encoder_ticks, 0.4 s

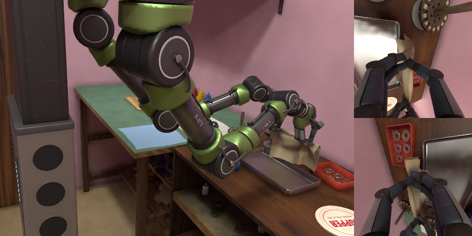R joints -15 32 81 -18 -49 -162, 789 -72 959, 44 0 -90, -90 0 -44, 0, tips 0 -7 144, 12 3 146, -12 4 146. L joints -14 33 79 -18 -48 -162, 799 87 958, 44 0 -90, 90 1 44, 0, tips 0 -7 141, 12 -20 145, -12 -17 146. Torso joints 586. Base. Camera -206 -837 1445, 46 82 -35, 88 -47 6
1875,2416,2966,1840,1494,210,0,0,-7,144,12,3,146,-12,4,146,1892,2428,2945,1847,1503,205,0,0,-7,141,12,-20,145,-12,-17,146,586,0,0,2048

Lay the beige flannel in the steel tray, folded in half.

1872,2393,2973,1848,1474,211,0,0,10,134,12,-11,139,-12,-11,139,1889,2401,2958,1850,1485,204,0,0,-18,134,12,-11,142,-12,-4,140,586,0,0,2048
